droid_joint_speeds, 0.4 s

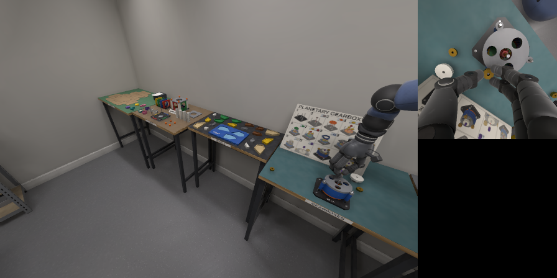R joints -4 120 -19 112 -58 20 34, 510 -719 97, -1 1 -100, 18 98 0, 11, tips 0 -18 176, 15 16 177, -15 15 178. Torso joints 578. Base. Camera 140 -25 613, 82 -15 -56, -18 -98 -1

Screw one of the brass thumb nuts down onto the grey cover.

[0.14, -0.18, 0.06, -0.01, -0.25, -0.10, 1.79, 1.00, 0.000, 0.000, 0.000, 0.000, 0.000, 0.000, 0.000, 0.003, 0.000, 0.001, 0.000, 0.000, 0.000]
